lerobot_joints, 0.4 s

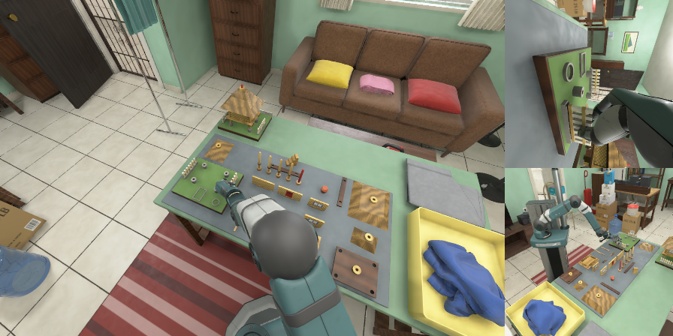R joints -95 56 97 -37 -58, 16 692 71, 46 63 -63, -75 66 11, 0, tips 16 39 124, 17 54 125, 6 45 63. Torso joints 655. Base. Head 72 54. Camera -37 242 803, 18 55 -81, 95 -32 0
{"j1.pos": -95.4, "j2.pos": 56.4, "j3.pos": 96.8, "j4.pos": -37.2, "j5.pos": -58.4, "grip.pos": 0, "thumb_x.pos": 15.6, "thumb_y.pos": 38.5, "thumb_z.pos": 124.3, "index_x.pos": 16.6, "index_y.pos": 54.5, "index_z.pos": 125.3, "middle_x.pos": 6.5, "middle_y.pos": 44.7, "middle_z.pos": 62.5, "t1.pos": 654.9, "forward.pos": 0.0, "left.pos": 0.0, "turn_left.pos": 0.0, "pan.pos": 71.5, "tilt.pos": 54.4}

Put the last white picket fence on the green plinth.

{"j1.pos": -95.4, "j2.pos": 57.7, "j3.pos": 96.3, "j4.pos": -38.3, "j5.pos": -58.2, "grip.pos": 0, "thumb_x.pos": 17.2, "thumb_y.pos": 48.6, "thumb_z.pos": 121.1, "index_x.pos": 18.3, "index_y.pos": 45.0, "index_z.pos": 122.3, "middle_x.pos": 6.5, "middle_y.pos": 44.7, "middle_z.pos": 62.4, "t1.pos": 654.9, "forward.pos": 0.0, "left.pos": 0.0, "turn_left.pos": 0.0, "pan.pos": 71.5, "tilt.pos": 54.4}
